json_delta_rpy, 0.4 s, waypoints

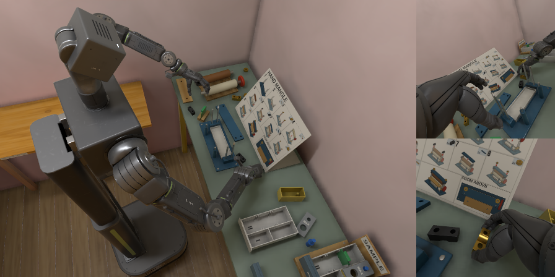R 568 -172 869, 10 42 -90, 98 -22 0, 45, tips 13 8 105, 20 65 105, 5 65 105, -8 34 51, -18 34 46. L 485 199 1092, 5 -42 -90, -78 54 -30, 72, tips 13 3 104, 20 -81 106, 5 -82 106, -8 -34 55, -18 -33 50. Base. Camera 54 -578 2050, 30 46 -83, 87 -50 3

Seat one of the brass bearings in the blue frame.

{"right": {"position": {"x": 0.3, "y": -0.3, "z": 5.8}, "grip": 0.37, "thumb": {"thumb_x": 1.4, "thumb_y": 24.0, "thumb_z": -3.7}, "index": {"index_x": -1.1, "index_y": -12.7, "index_z": -2.1}, "middle": {"middle_x": -0.4, "middle_y": -12.7, "middle_z": -3.8}, "ring": {"ring_x": 0.0, "ring_y": -0.1, "ring_z": -2.0}, "little": {"little_x": -0.1, "little_y": -0.1, "little_z": -2.1}}, "left": {"position": {"x": -0.1, "y": 0.0, "z": 0.0}, "thumb": {"thumb_x": -0.1, "thumb_y": 0.0, "thumb_z": 0.0}, "middle": {"middle_x": 0.0, "middle_y": -0.5, "middle_z": 0.2}, "ring": {"ring_x": 0.0, "ring_y": -0.1, "ring_z": -0.4}, "little": {"little_x": 0.1, "little_y": -0.7, "little_z": -0.8}}, "base": {"forward": -0.1, "left": 0.0, "turn_left": 0.0}}
